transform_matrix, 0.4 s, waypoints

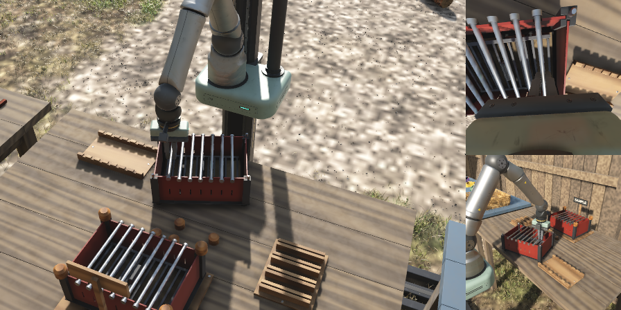R 517 12 125, 1 0 -100, 38 -92 0, 8. Base. Camera 1508 586 1189, -69 -26 -68, -38 93 3
matrix: 0.924 0.382 0.006 0.517 0.382 -0.924 -0.002 0.012 0.005 0.004 -1.000 0.125; gripper: 0.008
base: 0.000 0.000 0.000

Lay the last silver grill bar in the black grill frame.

matrix: 0.924 0.383 0.007 0.517 0.383 -0.924 -0.002 0.012 0.006 0.004 -1.000 0.121; gripper: 0.000
